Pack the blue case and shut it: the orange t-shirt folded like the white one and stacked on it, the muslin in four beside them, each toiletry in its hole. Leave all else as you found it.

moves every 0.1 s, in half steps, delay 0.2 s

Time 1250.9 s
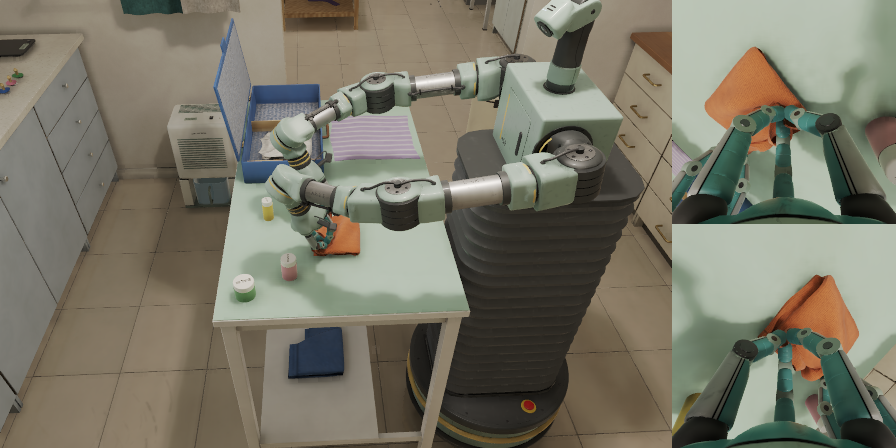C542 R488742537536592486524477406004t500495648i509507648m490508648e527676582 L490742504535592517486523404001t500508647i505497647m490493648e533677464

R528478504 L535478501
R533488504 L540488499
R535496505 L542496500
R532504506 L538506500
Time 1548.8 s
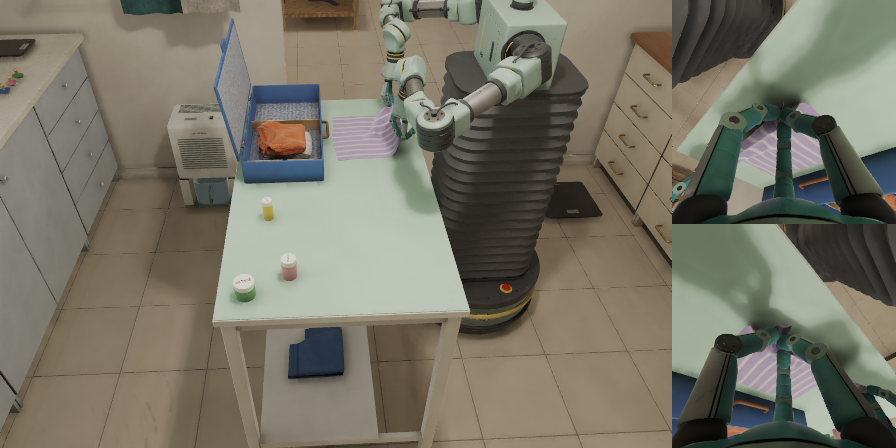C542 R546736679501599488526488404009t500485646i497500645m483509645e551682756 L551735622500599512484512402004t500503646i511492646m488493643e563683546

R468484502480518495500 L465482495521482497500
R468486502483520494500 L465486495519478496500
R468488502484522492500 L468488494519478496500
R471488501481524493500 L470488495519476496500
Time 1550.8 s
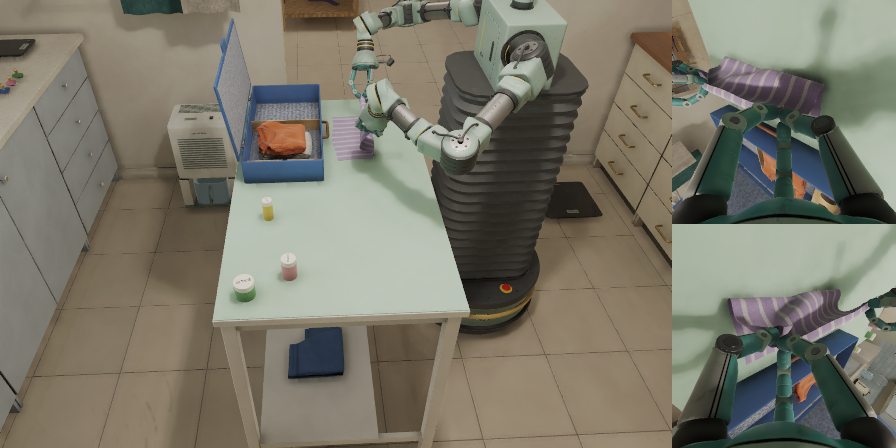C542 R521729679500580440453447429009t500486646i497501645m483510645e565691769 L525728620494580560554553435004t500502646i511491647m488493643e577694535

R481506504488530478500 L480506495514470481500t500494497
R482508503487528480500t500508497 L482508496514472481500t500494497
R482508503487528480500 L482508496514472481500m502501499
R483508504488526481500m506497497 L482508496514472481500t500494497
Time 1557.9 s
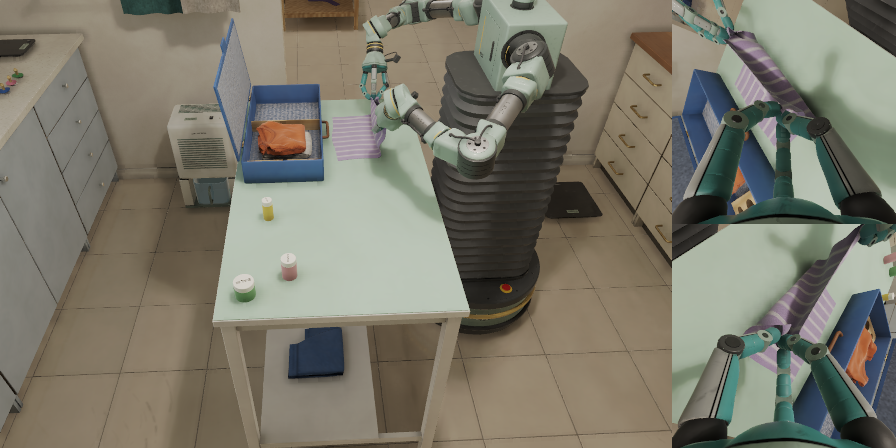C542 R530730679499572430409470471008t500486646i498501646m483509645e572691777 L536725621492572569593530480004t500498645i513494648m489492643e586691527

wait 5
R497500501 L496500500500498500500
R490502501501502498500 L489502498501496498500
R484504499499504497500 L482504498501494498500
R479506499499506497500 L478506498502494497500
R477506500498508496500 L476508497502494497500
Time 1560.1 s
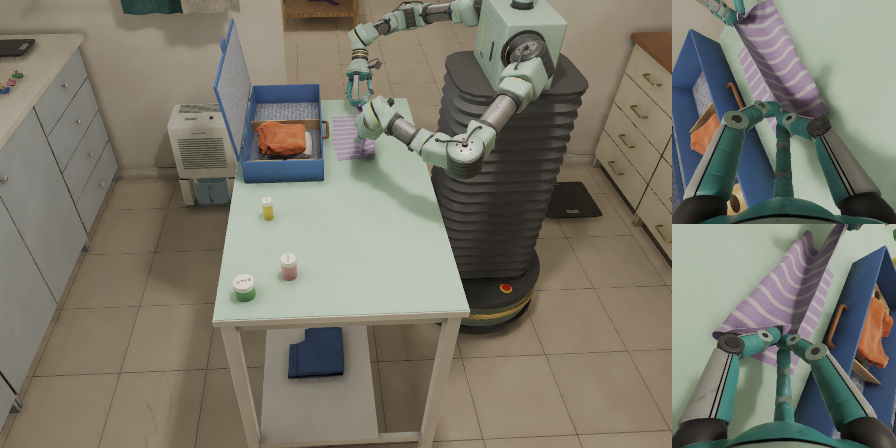C542 R515737678496570429403479486008t500486646i498501646m483509645e567695770 L519732620488570570597522495004t500498645i513494648m489492643e580695533

R474518500500510493500 L470522495501488494500
R477516500500510493500 L472524496500490493500
R478516501503510492500 L474524496500490493500
R481514500503510492500 L476522497500490493500
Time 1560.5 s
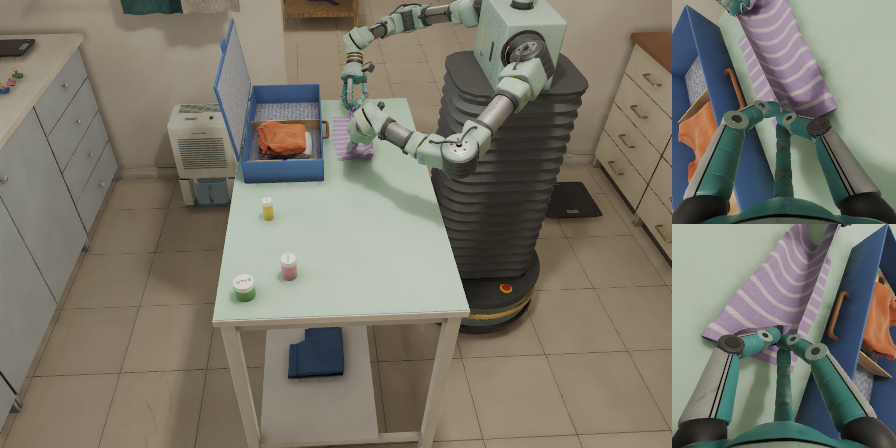C542 R510740678495570429402484491008t500486646i498501646m483509645e566696768 L513736619487570570599517501004t500498645i513494648m489492643e578697536

R481514500503508492500 L479522496500490493500
R484512499501508494500 L480520497500492493500
R486512500501508494500 L483518497500492493500
R490510501500506496500 L485516498499494494500
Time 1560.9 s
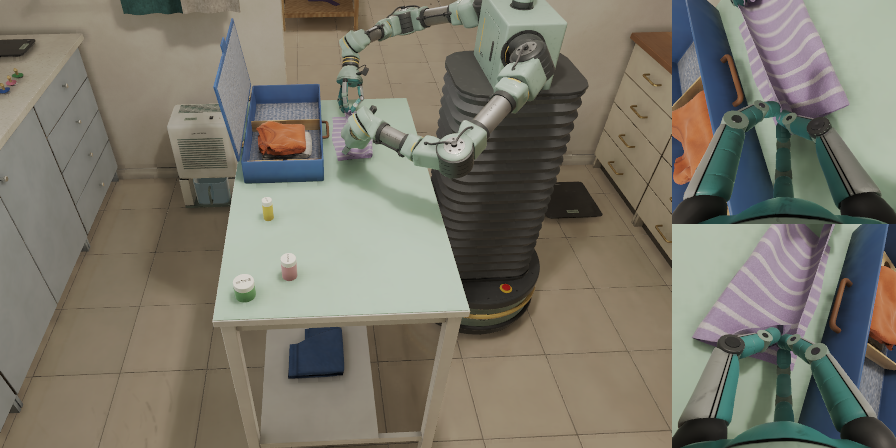C542 R506743678494571430401488496008t500486646i498501646m483509645e564697765 L509740619486571569599513507004t500498645i513494648m489492643e576698539

R492508502500506496500 L488514497499494494500
R494504501
L497502498
hold
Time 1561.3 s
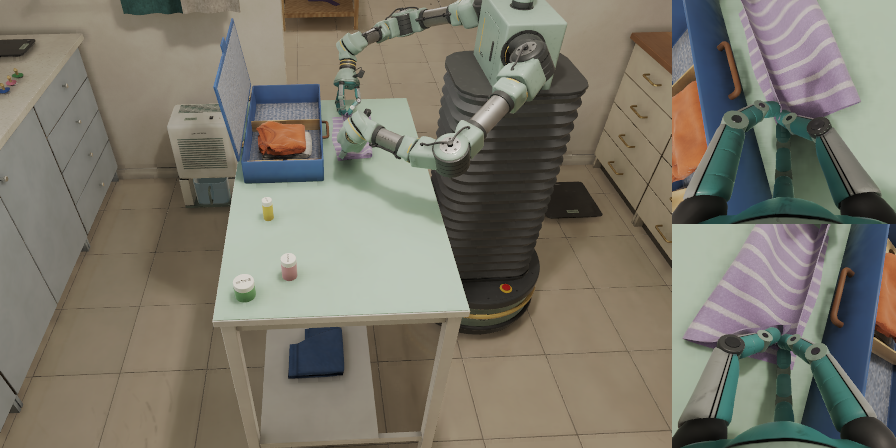C542 R504745678494571430400491500008t500486646i498501646m483509645e563698763 L506744619487571569599509510004t500498645i513494648m489492643e574700541

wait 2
R503494502 L504496500
R504494500 L506494501
R506492499 L507492504
R507490497 L507490504
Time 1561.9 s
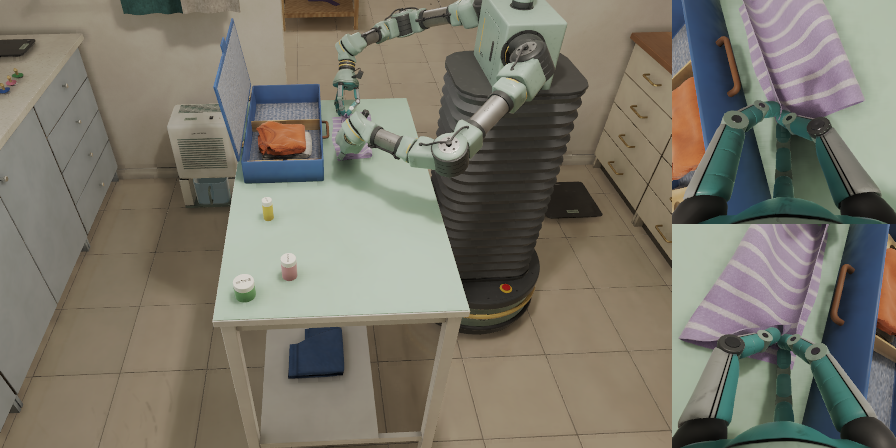C542 R503745677494571430400492501008t500486646i498501646m483509645e562698763 L505745619487571569599508511004t500498645i513494648m489492643e573700542

R508488495 L507488507
R508488495 L507488507
R509490494 L507490507
R506492494 L506492506
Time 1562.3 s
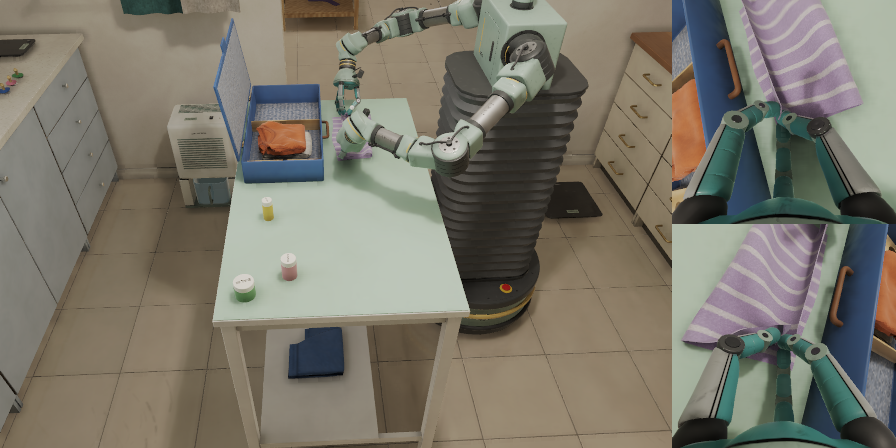C542 R504745677494571430400492501008t500486646i498501646m483509645e562697763 L506744620486572568599508511004t500498645i513494648m489492643e574699541

R505494496 L504494505
hold
L503496502
hold
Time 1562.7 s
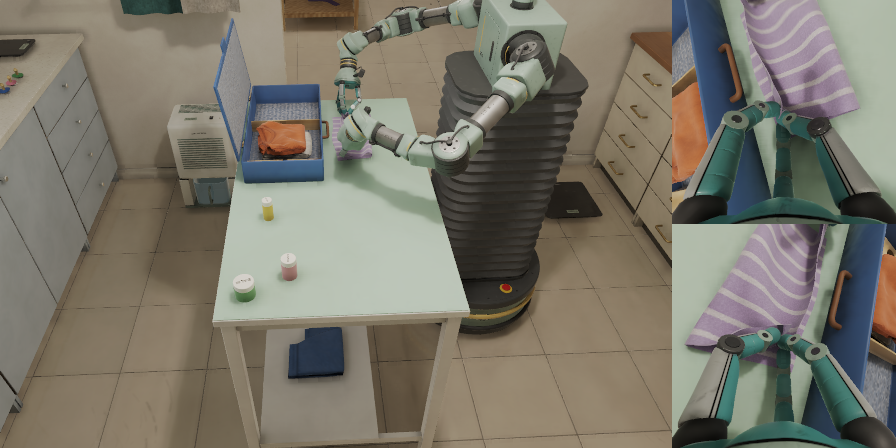C542 R505744676494571430400492501008t500486646i498501646m483509645e562697763 L506743620486572568599508511004t500498645i513494648m489492643e573699541

hold
hold
hold
hold
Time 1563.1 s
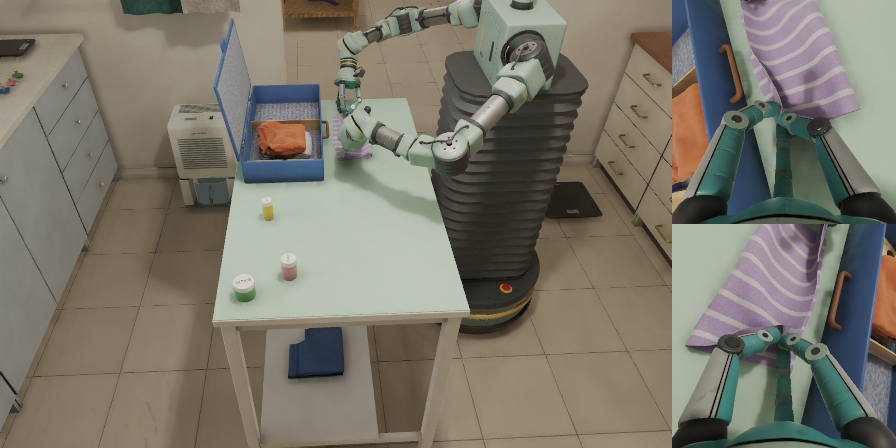C542 R505744676494571430400492501008t500486646i498501646m483509645e562697763 L506743621486572568599508511004t500498645i513494648m489492643e573699541

hold
hold
hold
hold
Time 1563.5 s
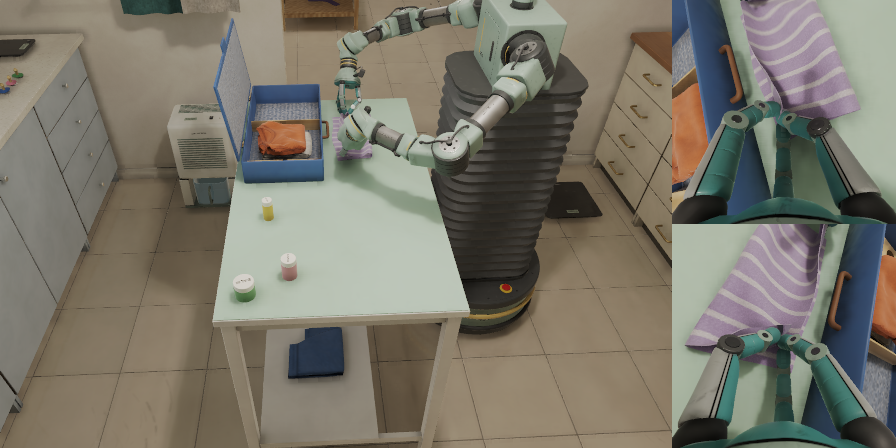C542 R505744676494571430400492501008t500486646i498501646m483509645e562697763 L506743621486572569599508511004t500498645i513494648m489492643e573699541

hold
R504494500 L507492500501498498500
R506492501 L513486501502496497500
R509490501501498503500 L519480500503494495500
R509488501 L521478501501494494500
R510488499 L522476499503494492500
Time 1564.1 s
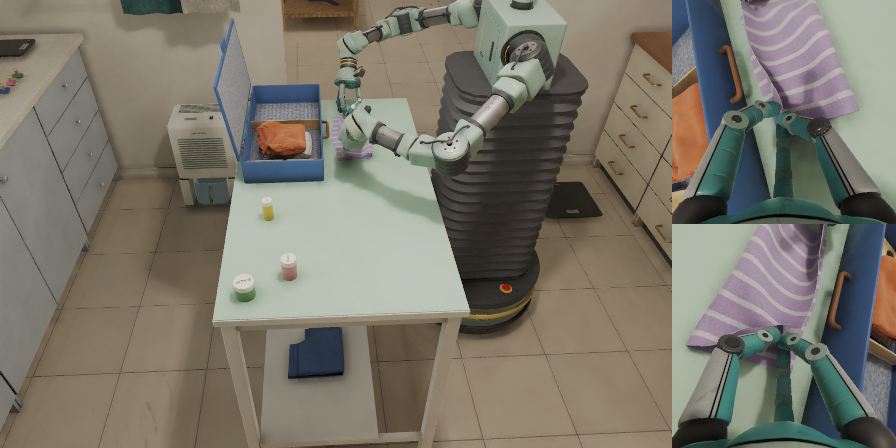C542 R505743676494571430400492501008t500486646i498501646m483509645e562697764 L507742621486571569599507512004t500498645i513494648m489492643e574699541

R512488500501498503500 L522476499503494492500
R512488500 L523476500504494490500
R513488501501496503500 L523476500504492490500
R513488501 L525474501504492490500
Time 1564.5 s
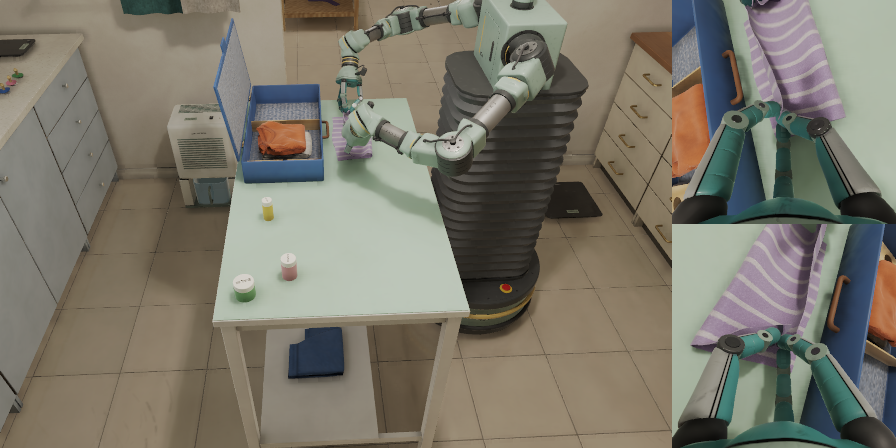C542 R506742676494571430400491500008t500486646i498501646m483509645e563696765 L510739621487571569599503516004t500498645i513494648m489492643e575697538

R513488501 L525474501504492490500
R513486501499498502500 L525474501502492489500
R515486502501496503500 L525474501503490488500
R515486502 L527474503503490488500
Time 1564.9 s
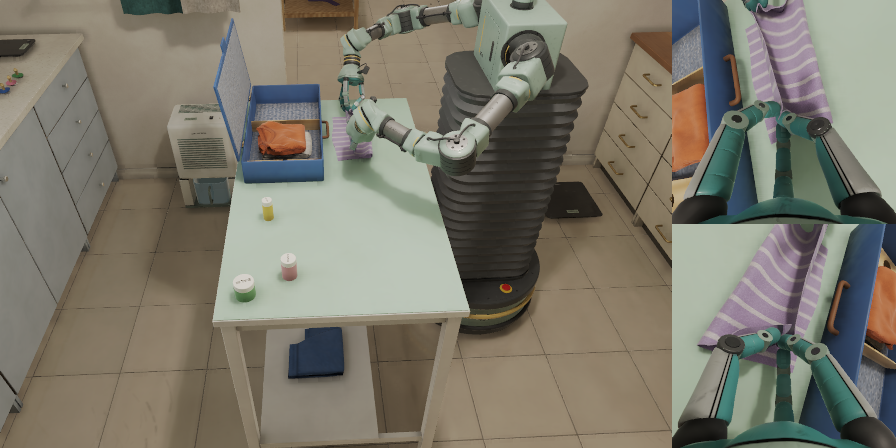C542 R508740676494572430401490498008t500486646i498501646m483509645e563695766 L514735621488570570598497520004t500498645i513494648m489492643e577695536

R516486501501496503500 L528472504503490488500
R518486502 L529472502503490488500
R518486502 L529474502504490486500
R518486502500498500500 L529478502504490486500
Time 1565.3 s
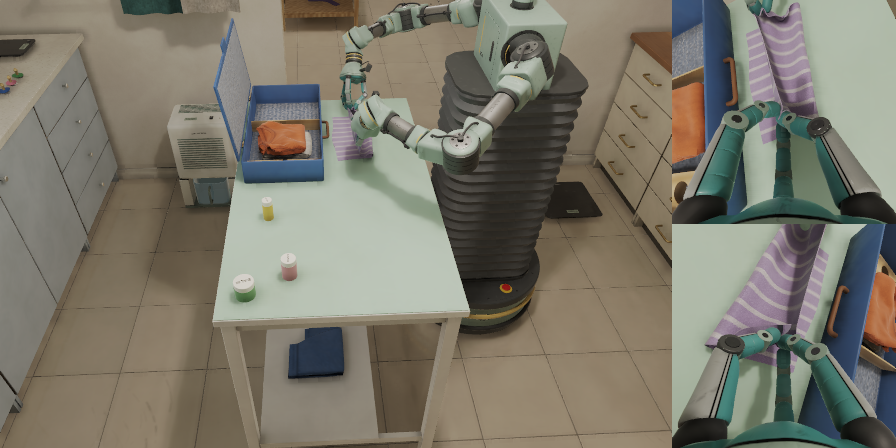C542 R510738677494572430401488496008t500486646i498501646m483509645e564694767 L518731621488570570596491525004t500498645i513494648m489492643e578692534

R519486500500496500500 L529480502504490486500
R519486500 L529484502504488486500
R521486501500496500500 L533486504502488485500
R521486501501496503500 L536490503502488485500
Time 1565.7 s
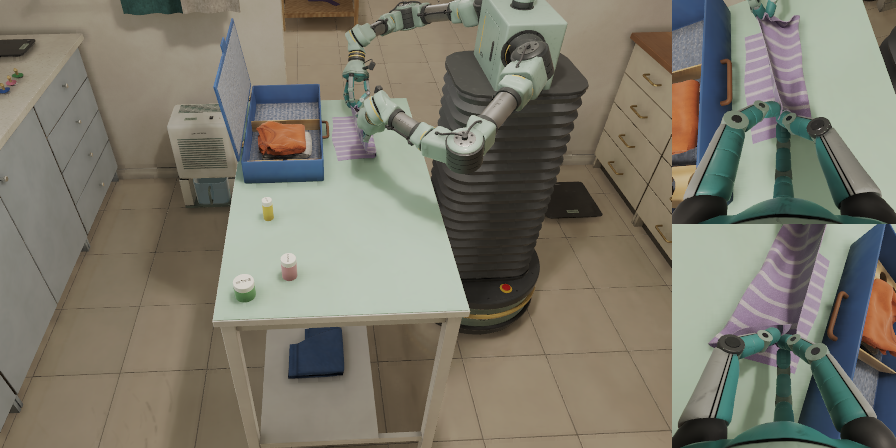C542 R513737677495572430401488495008t500486646i498501646m483509645e565693768 L522728621490570571594483531004t500498645i513494648m489492643e580690531

R520488503 L541492502503490483500
R522488502501496503500 L545494504503490483500
R524488503500496500500 L545494504503490483500
R527488503 L541496502503490483500
